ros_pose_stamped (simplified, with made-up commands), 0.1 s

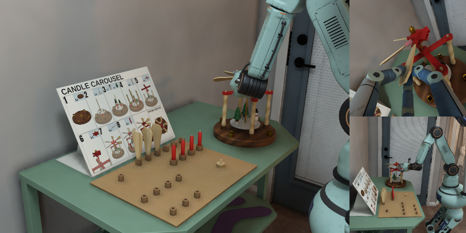R 449 -210 1060, 58 -77 -27, -53 -10 -85, 1, tips 0 -12 147, 6 3 147, -5 3 146. Base. Camera -200 1002 1436, 58 -74 -35, -79 -62 2
pose: {position: {x: 0.4490, y: -0.2095, z: 1.0605}, orientation: {x: -0.430, y: 0.671, z: -0.603, w: 0.043}}
gripper: {position: 0.0005}
thumb: {thumb_x: 0.0000, thumb_y: -0.0116, thumb_z: 0.1466}
index: {index_x: 0.0063, index_y: 0.0034, index_z: 0.1466}
middle: {middle_x: -0.0050, middle_y: 0.0034, middle_z: 0.1464}
base: {forward: 0.0000, left: 0.0000, turn_left: 0.000}

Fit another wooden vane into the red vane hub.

pose: {position: {x: 0.4523, y: -0.2093, z: 1.0605}, orientation: {x: -0.421, y: 0.675, z: -0.605, w: 0.034}}
gripper: {position: 0.0000}
thumb: {thumb_x: 0.0000, thumb_y: -0.0005, thumb_z: 0.1410}
index: {index_x: -0.0069, index_y: -0.0042, index_z: 0.1377}
middle: {middle_x: 0.0086, middle_y: -0.0050, middle_z: 0.1376}
